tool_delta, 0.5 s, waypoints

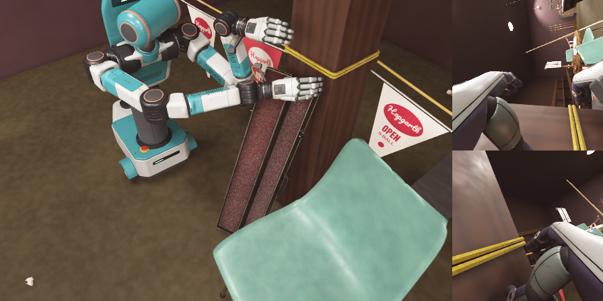R 268 734 1034, 90 17 40, 42 -52 -74, 70, tips 19 6 123, 21 91 122, 4 91 123, -13 91 119, -27 91 104. L 174 614 1086, 94 32 -6, -12 52 84, 93, tips 15 25 115, 21 -118 110, 3 -119 114, -12 -120 110, -29 -115 88. Camera 1583, -2 72 70, 100 3 0

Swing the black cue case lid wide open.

R494496502500500500505t491495498i500500500m500499500r500500500l500500500 L500500501500500500500t499500500i500500500m500500500r500500500l500500500
